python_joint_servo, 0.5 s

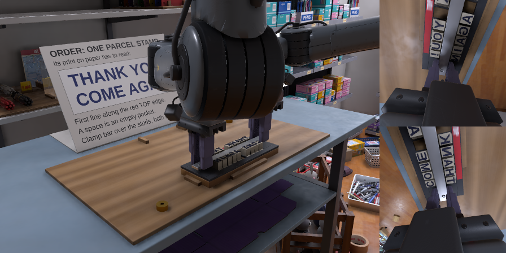R joints -22 15 -29 112 -19 -85 -36, 225 -110 852, 0 0 -100, 100 -3 0, 18. L joints -14 12 -27 106 -63 -86 0, 231 89 851, 0 0 -100, -100 3 0, 18. Torso joints 595. Base. Camera -245 574 1177, 68 -65 -34, -70 -72 -3
right.servo_j([-0.388, 0.267, -0.508, 1.957, -0.340, -1.484, -0.635])
right.gripper.move(0.018)
left.servo_j([-0.246, 0.202, -0.467, 1.848, -1.103, -1.500, 0.006])
left.gripper.move(0.018)
torso.move(0.595)
base.move(0.000, 0.000, 0.000)

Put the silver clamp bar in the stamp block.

right.servo_j([-0.376, 0.273, -0.521, 1.931, -0.336, -1.464, -0.629])
right.gripper.move(0.000)
left.servo_j([-0.215, 0.245, -0.524, 1.825, -1.067, -1.456, 0.030])
left.gripper.move(0.000)
